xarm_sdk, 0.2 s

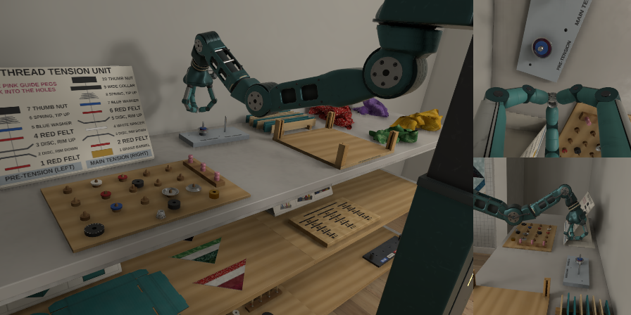R 691 79 124, -1 0 -100, -97 23 1, 15, tips 0 -15 136, 14 8 136, -13 8 136. Base. Camera -267 725 431, 69 -62 -37, -63 -77 9
arm.set_servo_cartesian([690.5, 79.1, 124.1, 179.4, 0.0, -103.4])
arm.set_gripper_position(85)
arm.move_thumb(0.0, -15.5, 136.5)
arm.move_index(13.8, 8.0, 136.2)
arm.move_middle(-13.4, 7.8, 136.3)
base.move(0.0, 0.0, 0.0)

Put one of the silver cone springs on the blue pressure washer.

arm.set_servo_cartesian([719.9, 44.2, 121.0, 179.9, 0.0, -106.9])
arm.set_gripper_position(2)
arm.move_thumb(0.0, -12.9, 134.7)
arm.move_index(11.2, 5.2, 134.3)
arm.move_middle(-11.4, 4.8, 134.4)
base.move(-0.1, 0.0, 0.0)
